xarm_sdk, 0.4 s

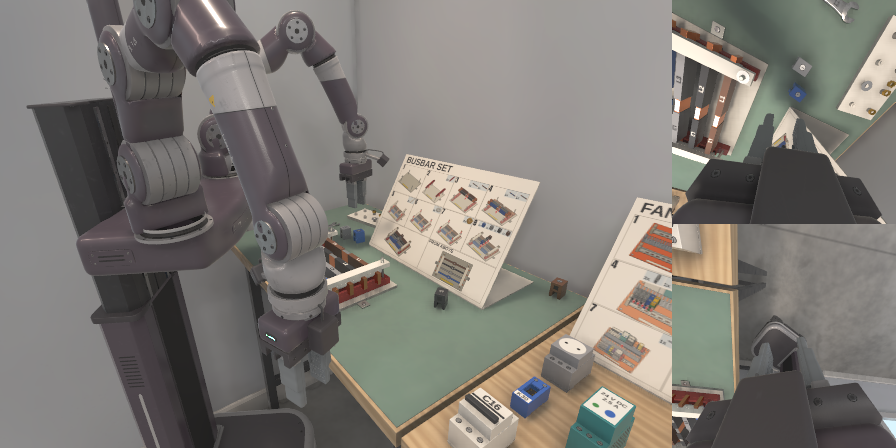R 294 -422 988, 0 0 -100, -64 -77 0, 36. L 414 244 1006, -1 -1 -100, 69 72 -1, 29. Base. Camera 341 -788 1361, 1 93 -38, 100 -3 -6
right.set_servo_cartesian([293.7, -422.4, 988.4, -179.9, 0.2, -39.9])
right.set_gripper_position(325)
left.set_servo_cartesian([414.3, 244.4, 1005.7, -179.4, -0.1, 136.4])
left.set_gripper_position(264)
base.move(0.0, 0.0, 0.0)

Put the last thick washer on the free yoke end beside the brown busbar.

right.set_servo_cartesian([293.9, -422.2, 988.5, -179.9, 0.2, -39.9])
left.set_servo_cartesian([449.1, 349.5, 1003.4, -180.2, -0.5, 156.4])
